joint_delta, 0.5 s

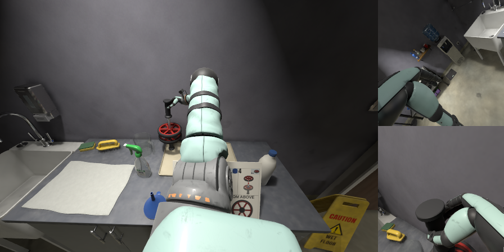R joints -20 120 -62 64 -88 -60 -30, 261 -791 364, 78 34 -53, 39 -92 -1, 27, tips 13 18 104, 18 58 105, 4 58 105. L joints 11 128 21 81 155 -103 41, 350 435 658, 0 0 -100, -100 0 0, 81, tips 13 10 103, 18 -89 104, 3 -90 105. Torso joints 447. Base. Head -80 33. Camera 6 -89 700, 14 -82 -55, -99 -17 0

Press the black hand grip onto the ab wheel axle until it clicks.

R502468519492484519473485t502523493i499484495m500493498 B500500500 E500500
